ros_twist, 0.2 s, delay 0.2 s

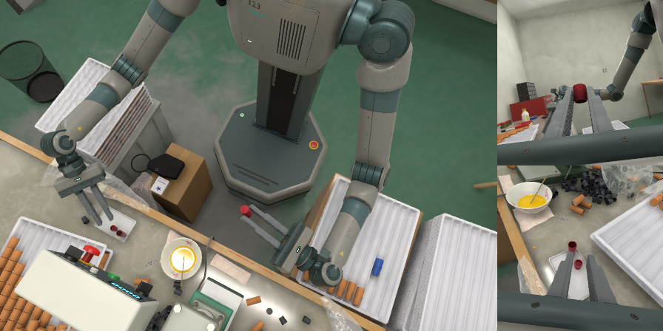R 690 -291 78, 47 58 -67, 78 -63 0, 24. L 523 117 247, -16 -94 30, -99 15 -7, 24. Base. Camera 699 189 1136, -31 -14 -94, -42 91 1

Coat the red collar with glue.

right_twist: {linear: {x: 0.000, y: 0.000, z: 0.000}, angular: {x: 0.00, y: 0.00, z: 0.00}}
right_gripper: {position: 0.024}
left_twist: {linear: {x: 0.000, y: 0.000, z: 0.000}, angular: {x: 0.00, y: 0.00, z: 0.00}}
left_gripper: {position: 0.018}
cmd_vel: {linear: {x: 0.000, y: 0.000}, angular: {z: 0.00}}
